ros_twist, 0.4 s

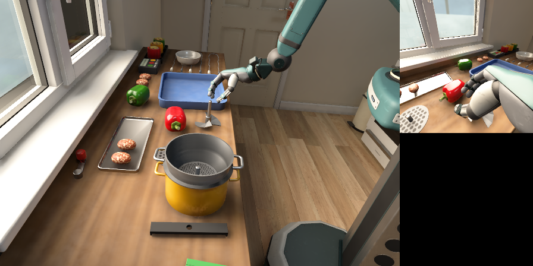R 612 134 161, 34 56 -75, 86 -51 1, 28, tips 15 25 125, 21 69 126, 4 68 125. Base. Camera 342 959 583, 30 -78 -56, -91 -40 7

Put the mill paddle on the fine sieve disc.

twist: {linear: {x: 0.041, y: -0.181, z: -0.054}, angular: {x: 0.14, y: -0.07, z: -0.42}}
gripper: {position: 0.028}
thumb: {thumb_x: 0.000, thumb_y: 0.000, thumb_z: 0.000}
index: {index_x: 0.000, index_y: 0.000, index_z: 0.000}
middle: {middle_x: 0.000, middle_y: 0.000, middle_z: 0.000}
cmd_vel: {linear: {x: 0.000, y: 0.000}, angular: {z: 0.000}}
